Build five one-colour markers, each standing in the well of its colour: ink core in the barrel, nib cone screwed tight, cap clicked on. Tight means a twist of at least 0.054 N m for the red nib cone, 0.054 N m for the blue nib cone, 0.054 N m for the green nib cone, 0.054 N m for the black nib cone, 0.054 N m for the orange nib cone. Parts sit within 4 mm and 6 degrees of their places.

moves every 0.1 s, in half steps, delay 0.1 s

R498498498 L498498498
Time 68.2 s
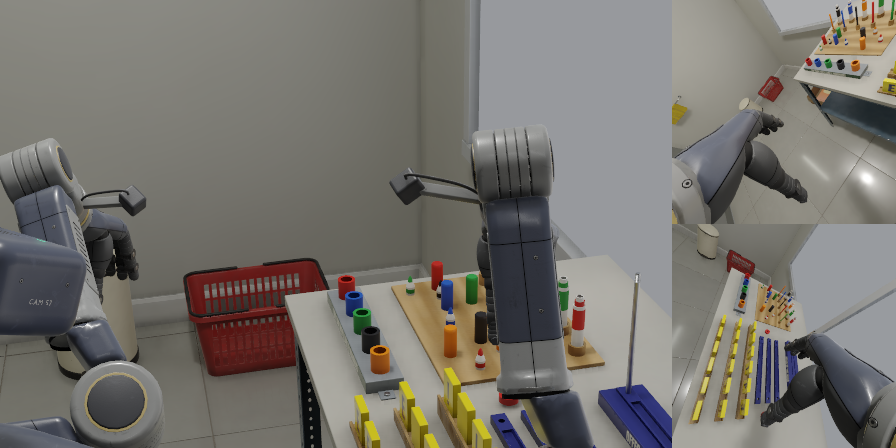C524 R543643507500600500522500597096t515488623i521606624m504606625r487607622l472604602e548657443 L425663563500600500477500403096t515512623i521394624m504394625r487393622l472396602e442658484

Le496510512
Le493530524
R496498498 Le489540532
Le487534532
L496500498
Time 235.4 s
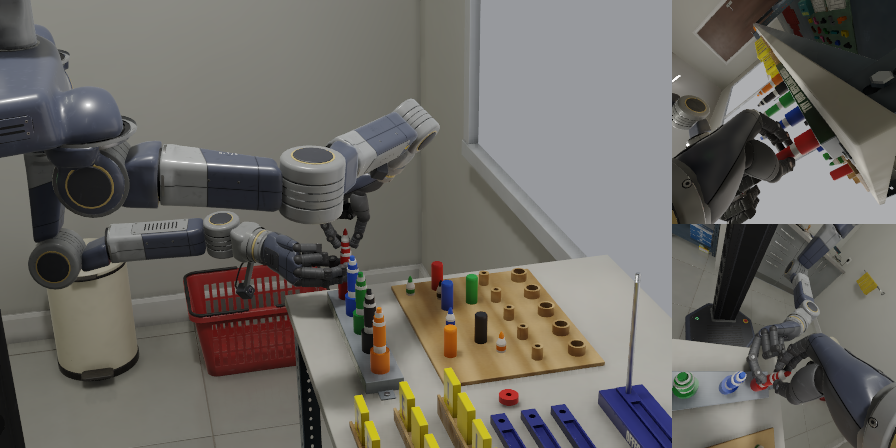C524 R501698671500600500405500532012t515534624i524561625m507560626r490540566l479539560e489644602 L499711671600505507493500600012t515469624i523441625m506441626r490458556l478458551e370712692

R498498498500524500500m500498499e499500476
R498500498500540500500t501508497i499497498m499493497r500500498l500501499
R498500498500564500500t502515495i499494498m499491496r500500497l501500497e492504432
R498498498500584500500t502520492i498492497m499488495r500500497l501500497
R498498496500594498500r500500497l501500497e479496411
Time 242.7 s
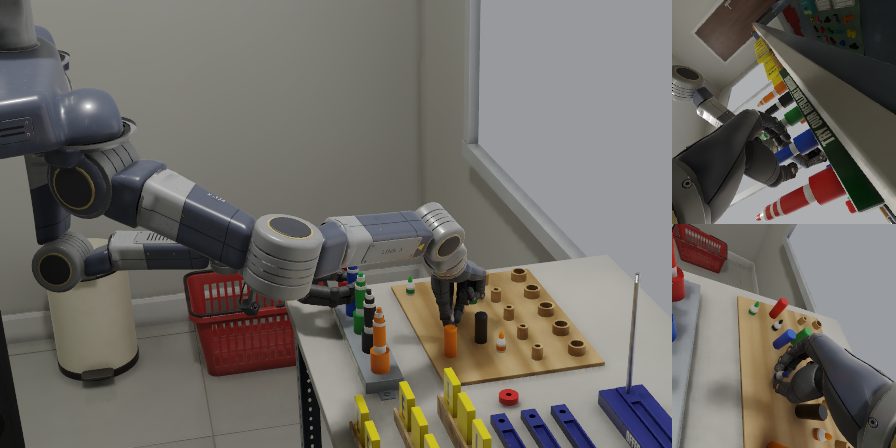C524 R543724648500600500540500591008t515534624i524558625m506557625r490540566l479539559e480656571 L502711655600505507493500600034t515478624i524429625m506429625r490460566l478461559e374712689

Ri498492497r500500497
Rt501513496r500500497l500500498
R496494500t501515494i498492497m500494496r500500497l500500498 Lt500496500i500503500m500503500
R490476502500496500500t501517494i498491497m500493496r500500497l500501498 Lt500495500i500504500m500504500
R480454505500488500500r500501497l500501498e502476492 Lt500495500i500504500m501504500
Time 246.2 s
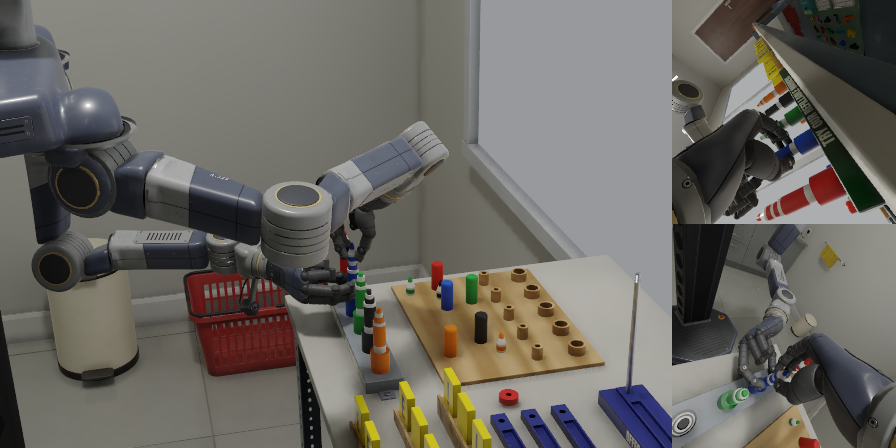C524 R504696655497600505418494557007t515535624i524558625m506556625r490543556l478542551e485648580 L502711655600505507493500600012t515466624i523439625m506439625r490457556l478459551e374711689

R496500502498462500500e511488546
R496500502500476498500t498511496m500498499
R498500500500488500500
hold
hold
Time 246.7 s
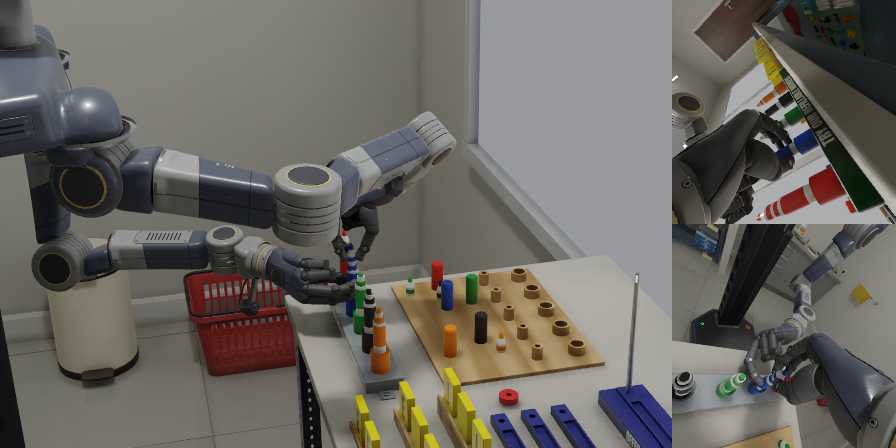C524 R504696656495600504404494529006t516535623i524559626m506555624r490543556l478542551e488646589 L502711655600505507493500600012t515466624i524439625m506438625r490457556l478459551e374711689

hold
R498500502494510498500i498490496
R498500502490526498500
R500500498494558500500e488504448
R500500494498592500500
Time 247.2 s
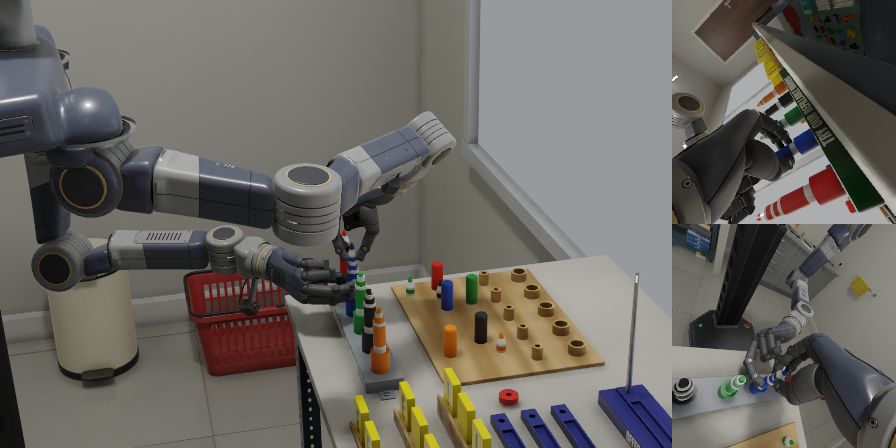C524 R504696656495600500407496538006t515535623i524559625m506555624r490543556l478542551e488646588 L502711655600505507493500600012t515466624i524439625m506438625r490457556l478459551e374711689

R498500492500606500500e457516387 Lt502483494m500510495
R496500494502610500500e451504393
R496500496502606502500
R496500496502602500500e454472423
R496500498500586500500e468442447
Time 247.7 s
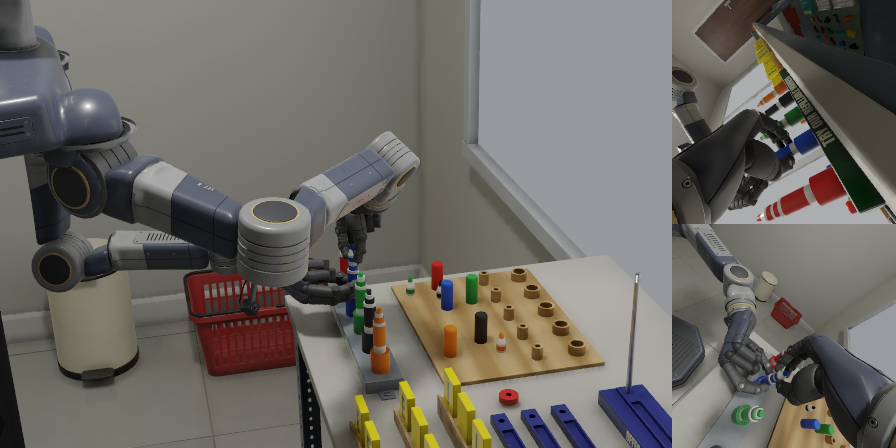C524 R504696655496600504477496597007t512536623i524558625m506557625r490543556l478542551e477647562 L502711655600505507493500600012t515466624i524439625m507438625r490457556l478459551e374712689

R494498498502568500500t504510497i498492497
R496500498500560500500e490432486
R496500498500558500500e498412506
R494500498500556500500
R492500498500554500500
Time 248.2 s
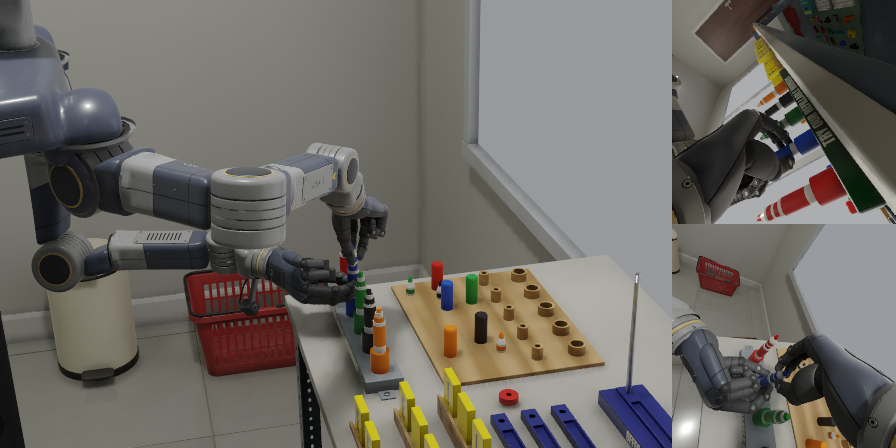C524 R504696654499600506544495590007t513536623i523558625m506556625r490543556l478542551e472629555 L502711655600505507493500600012t515466624i524439625m507438625r490457556l478459551e374712689

R494500500500554500500
R494500500500556502500
R494500500498568502500e531524537
R494500502498582500500
R494500504500594500500e553524592
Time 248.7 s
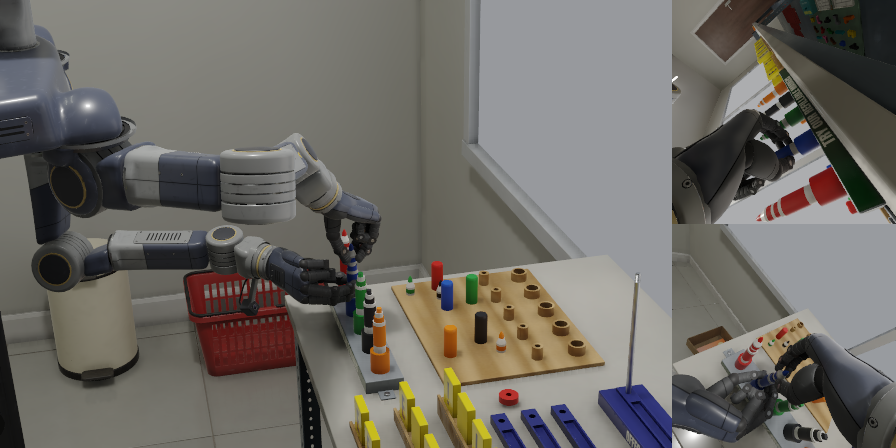C524 R503697654501600506585496553007t513536623i523559625m506557625r490543556l478542551e476627561 L502711655600505507493500600012t515466624i524439625m507438625r490457556l478459551e374712689

R494500504500604500500
R494500506498610500500e548526631
R494500506498612502500e534504631 Le502498492
R494500504498610502500e516462628
R496502500496610502500e499430618
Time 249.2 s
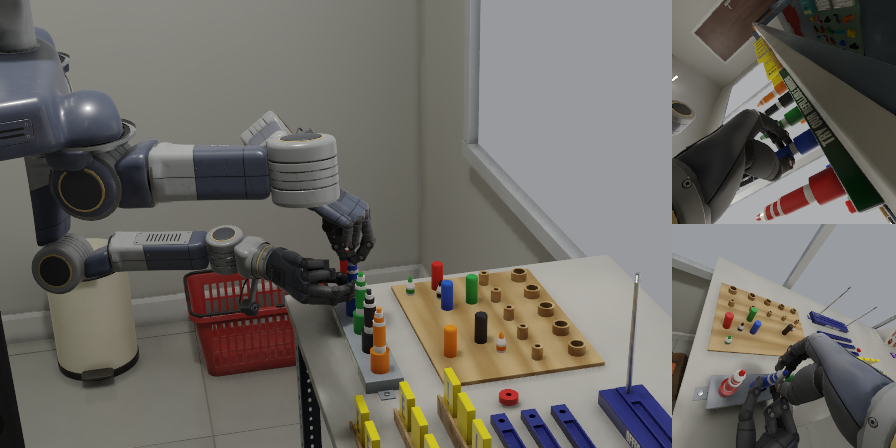C524 R503697655506600503591496459007t513536623i523559625m506556625r490543556l478542551e488632590 L502711655600505507493500600012t515466624i524439625m507439625r490457556l478459551e374712688

R498498500498586502500e491442586
R498498502500540500500
hold
R498498498500500502500
hold
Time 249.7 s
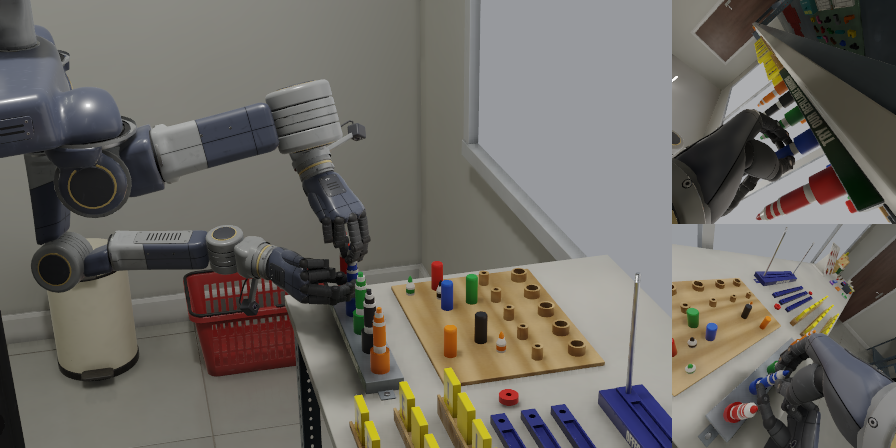C524 R503697655506600499552496415007t513536623i523558625m506556625r490543556l478542551e488621607 L502711655600505507493500600012t515466624i524439625m507439625r490457556l478459551e374712688

hold
Rt504511497i498490497
Rt503508498i499493497m500498499
R500500502500494506500t501503499i500498499m500499500 Lt503483494i498510497
R502500504500486510500t499500500i500501500m500501500
